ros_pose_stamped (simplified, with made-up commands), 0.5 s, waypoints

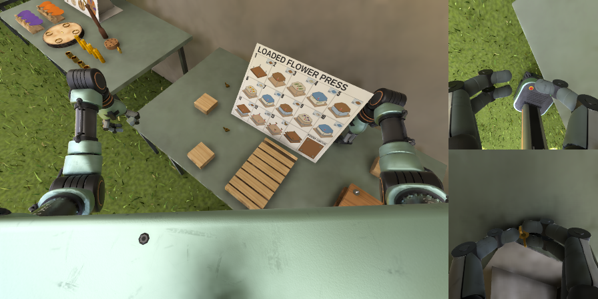R 505 -509 1, 3 12 -99, -100 6 -3, 5, tips 0 -14 130, 12 7 130, -12 10 131. L 534 376 73, 0 0 -100, 35 -94 0, 30, tips 0 24 130, 12 -23 131, -12 -23 131. Base. Camera 116 -3 683, 45 -1 -89, -3 -100 0
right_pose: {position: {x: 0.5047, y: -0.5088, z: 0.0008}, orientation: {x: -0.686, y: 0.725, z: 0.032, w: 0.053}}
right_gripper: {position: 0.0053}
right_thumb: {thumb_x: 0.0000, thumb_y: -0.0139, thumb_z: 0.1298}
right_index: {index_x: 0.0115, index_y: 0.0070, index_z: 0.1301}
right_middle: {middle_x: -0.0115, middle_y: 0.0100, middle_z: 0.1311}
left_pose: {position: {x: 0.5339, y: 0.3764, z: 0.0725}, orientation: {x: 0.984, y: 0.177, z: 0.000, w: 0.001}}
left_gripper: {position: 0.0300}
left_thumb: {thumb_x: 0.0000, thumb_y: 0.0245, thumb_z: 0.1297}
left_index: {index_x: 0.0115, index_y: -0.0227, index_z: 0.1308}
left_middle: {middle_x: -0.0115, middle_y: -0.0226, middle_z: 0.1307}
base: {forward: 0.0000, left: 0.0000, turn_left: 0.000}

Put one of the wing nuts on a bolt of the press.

right_pose: {position: {x: 0.5048, y: -0.5106, z: 0.0086}, orientation: {x: -0.686, y: 0.725, z: 0.032, w: 0.053}}
right_gripper: {position: 0.0000}
right_thumb: {thumb_x: 0.0000, thumb_y: -0.0099, thumb_z: 0.1278}
right_index: {index_x: 0.0115, index_y: 0.0066, index_z: 0.1298}
right_middle: {middle_x: -0.0115, middle_y: 0.0059, middle_z: 0.1299}
left_pose: {position: {x: 0.5338, y: 0.3763, z: 0.0726}, orientation: {x: 0.984, y: 0.177, z: -0.001, w: 0.001}}
left_gripper: {position: 0.0302}
left_thumb: {thumb_x: 0.0000, thumb_y: 0.0250, thumb_z: 0.1296}
left_index: {index_x: 0.0115, index_y: -0.0233, index_z: 0.1307}
left_middle: {middle_x: -0.0115, middle_y: -0.0227, middle_z: 0.1307}
